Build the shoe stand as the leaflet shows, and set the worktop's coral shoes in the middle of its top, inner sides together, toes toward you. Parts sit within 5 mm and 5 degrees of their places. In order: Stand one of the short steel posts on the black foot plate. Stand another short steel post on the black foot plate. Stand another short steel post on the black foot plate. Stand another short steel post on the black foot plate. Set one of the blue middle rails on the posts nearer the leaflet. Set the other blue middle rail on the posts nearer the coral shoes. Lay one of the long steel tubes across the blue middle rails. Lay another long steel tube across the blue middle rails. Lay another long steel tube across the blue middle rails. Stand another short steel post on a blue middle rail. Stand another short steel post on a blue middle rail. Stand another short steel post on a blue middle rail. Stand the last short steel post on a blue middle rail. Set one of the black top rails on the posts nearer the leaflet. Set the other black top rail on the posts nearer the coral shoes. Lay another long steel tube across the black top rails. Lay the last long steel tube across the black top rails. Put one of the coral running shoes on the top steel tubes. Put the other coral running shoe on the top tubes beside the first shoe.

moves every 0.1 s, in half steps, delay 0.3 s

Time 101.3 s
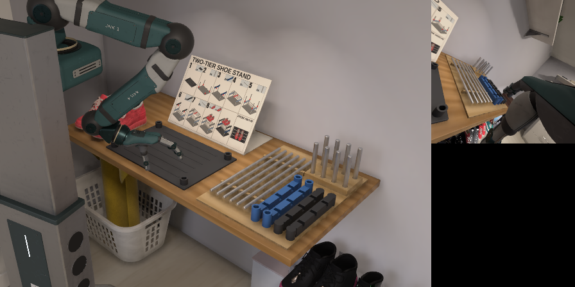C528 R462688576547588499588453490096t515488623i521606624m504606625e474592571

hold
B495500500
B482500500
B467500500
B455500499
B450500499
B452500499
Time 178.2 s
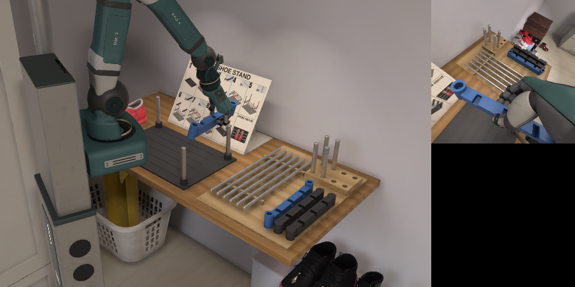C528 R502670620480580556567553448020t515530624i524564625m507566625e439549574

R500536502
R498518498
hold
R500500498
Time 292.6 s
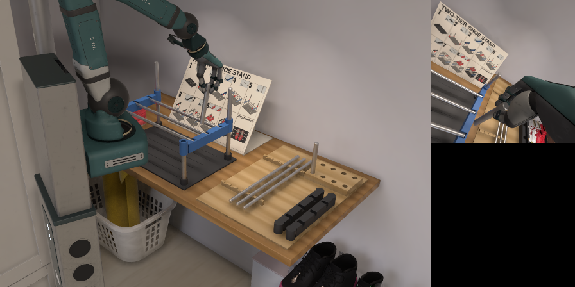C528 R493645618488599491581515556006t515537624i524558625m506557625e413549558

R417502550491468510500
R415502552496468506500
R411502554498466504500
R409502551500466502500
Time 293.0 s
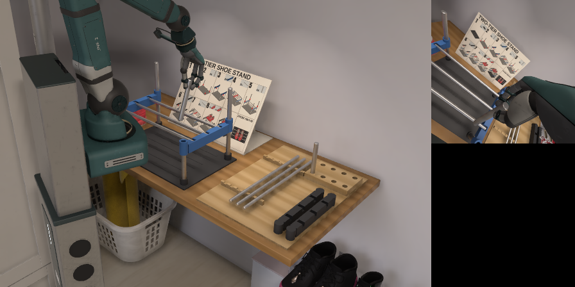C528 R477645625481596480566528569006t515537624i524558625m506557625e415549556

R409502551504466500500
R409502547508468498500
R410502545510468499500
R412502544512470499500
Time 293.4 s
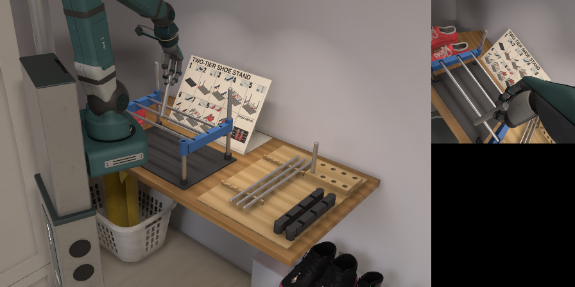C528 R460645635485595472546531583006t515537624i524558625m506557625e419549554

R414502544514470499500
R418500540516472499500
R420500536520474499500
R422502536524476499500
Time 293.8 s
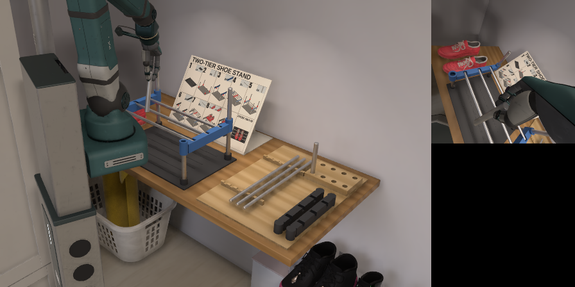C528 R443646644494597476525525593006t515537624i524558625m506557625e422549552

R424502534524478501500
R426502532526480501500
R426502532526480503500t501517493i497488495m500491495
R424506534518480503500
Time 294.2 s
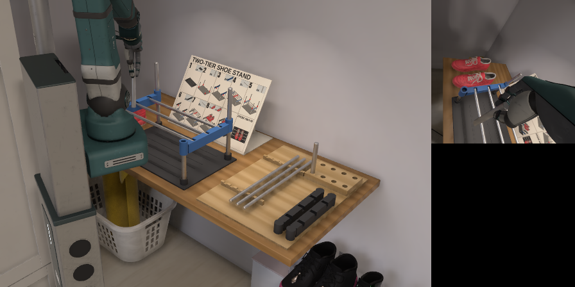C528 R428646652499599489506511599006t515537624i524558625m506557625e425549552

R424512536508480502500
R442520529502486502500
R465526514500492502500
R484516505
